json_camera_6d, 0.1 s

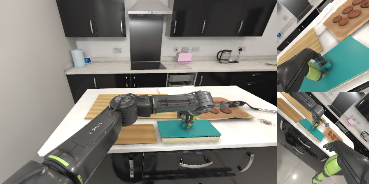R 417 147 247, 0 89 46, -16 -45 88, 96, tips 15 -12 123, 21 106 124, 4 106 125, -13 107 122, -28 104 102. L 253 171 610, 0 91 41, 3 41 -91, 10, tips 15 -35 124, 23 -60 125, 6 -60 125, -10 -43 56, -22 -42 50. Base. Camera 1442, 0 -89 -46
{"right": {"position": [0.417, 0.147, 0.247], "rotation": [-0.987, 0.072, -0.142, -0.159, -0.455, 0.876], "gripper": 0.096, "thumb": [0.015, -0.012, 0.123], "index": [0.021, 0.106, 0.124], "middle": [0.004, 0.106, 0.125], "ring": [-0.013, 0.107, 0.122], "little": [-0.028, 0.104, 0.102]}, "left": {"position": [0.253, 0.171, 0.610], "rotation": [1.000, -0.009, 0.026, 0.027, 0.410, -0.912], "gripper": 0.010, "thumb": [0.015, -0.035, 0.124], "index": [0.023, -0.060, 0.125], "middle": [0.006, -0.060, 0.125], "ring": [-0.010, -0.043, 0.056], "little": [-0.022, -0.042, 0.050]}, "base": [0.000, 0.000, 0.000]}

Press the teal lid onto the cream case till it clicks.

{"right": {"position": [0.417, 0.147, 0.247], "rotation": [-0.987, 0.072, -0.141, -0.159, -0.454, 0.877], "gripper": 0.096, "thumb": [0.015, -0.012, 0.123], "index": [0.021, 0.106, 0.124], "middle": [0.004, 0.106, 0.125], "ring": [-0.013, 0.107, 0.122], "little": [-0.028, 0.104, 0.102]}, "left": {"position": [0.254, 0.175, 0.605], "rotation": [1.000, -0.010, 0.023, 0.025, 0.410, -0.912], "gripper": 0.000, "thumb": [0.017, -0.054, 0.116], "index": [0.021, -0.049, 0.121], "middle": [0.005, -0.051, 0.121], "ring": [-0.011, -0.044, 0.055], "little": [-0.021, -0.041, 0.051]}, "base": [0.000, 0.000, 0.000]}
